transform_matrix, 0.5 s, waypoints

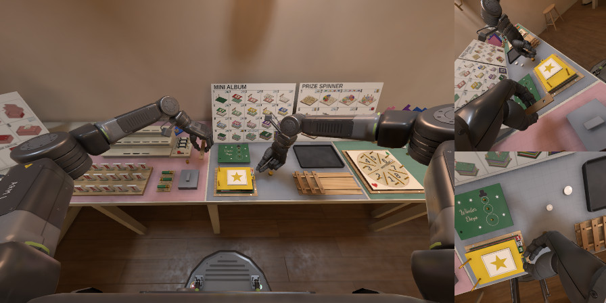R 454 -135 83, -45 66 -60, 38 -47 -80, 8, tips 15 35 125, 24 58 125, 7 59 125, -10 43 56, -22 42 51. L 534 107 115, 0 -1 -100, -1 100 -1, 15, tips 15 -31 125, 24 -60 125, 7 -60 125, -10 -42 59, -21 -40 54. Base. Head 0 47. Camera 86 0 604, 66 0 -75, 0 -100 0
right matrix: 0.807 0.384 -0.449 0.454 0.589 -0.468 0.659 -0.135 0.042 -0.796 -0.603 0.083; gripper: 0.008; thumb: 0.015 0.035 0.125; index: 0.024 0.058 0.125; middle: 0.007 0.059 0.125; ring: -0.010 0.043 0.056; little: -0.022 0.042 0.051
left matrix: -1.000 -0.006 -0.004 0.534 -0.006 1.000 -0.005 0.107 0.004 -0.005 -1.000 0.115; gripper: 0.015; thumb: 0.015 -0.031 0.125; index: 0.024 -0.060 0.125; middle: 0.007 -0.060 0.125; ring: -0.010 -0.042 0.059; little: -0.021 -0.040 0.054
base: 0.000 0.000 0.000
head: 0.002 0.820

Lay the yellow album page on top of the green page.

right matrix: 0.339 0.860 -0.381 0.447 0.926 -0.233 0.297 -0.146 0.167 -0.454 -0.875 0.095; index: 0.024 0.059 0.125; ring: -0.010 0.039 0.063; little: -0.021 0.038 0.058
left matrix: -1.000 -0.005 -0.003 0.471 -0.005 1.000 -0.006 0.063 0.003 -0.006 -1.000 0.112; gripper: 0.000; thumb: 0.015 -0.036 0.123; index: 0.023 -0.059 0.125; middle: 0.006 -0.058 0.124; ring: -0.010 -0.041 0.061; little: -0.021 -0.040 0.055
